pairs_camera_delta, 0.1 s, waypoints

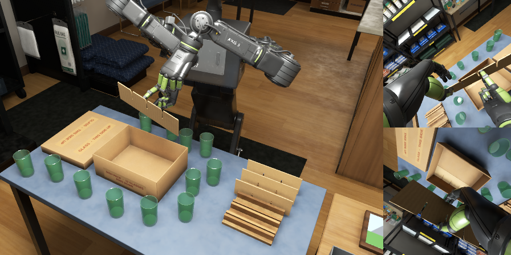R -156 -81 1200, -66 54 -51, -4 66 75, 62, tips 15 8 125, 24 84 125, 6 86 125, -10 42 58, -22 40 53. L -67 -121 1074, -9 68 72, 61 -53 58, 20, tips 15 -29 124, 24 -64 125, 6 -65 125, -10 -40 66, -22 -39 60. Base. Camera 981, 3 -80 -60

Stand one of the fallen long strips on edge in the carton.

R: position x=-1 y=+0 z=+1 rotation rx=+0.4 ry=+0.2 rz=-0.1 grip=-4 thumb thumb_x=+0 thumb_y=+3 thumb_z=+0 index index_x=+0 index_y=-1 index_z=+0 middle middle_x=+0 middle_y=-2 middle_z=+0 ring ring_x=+1 ring_y=-1 ring_z=+1 little little_x=+0 little_y=+0 little_z=+0 | L: position x=-38 y=+14 z=+26 rotation rx=-0.2 ry=+0.1 rz=+0.6 grip=-1 thumb thumb_x=+0 thumb_y=+0 thumb_z=+0 index index_x=+0 index_y=+0 index_z=+0 middle middle_x=+0 middle_y=+0 middle_z=+0 little little_x=+0 little_y=-1 little_z=-1 | base forward=-1 left=+0 turn_left=+0.0
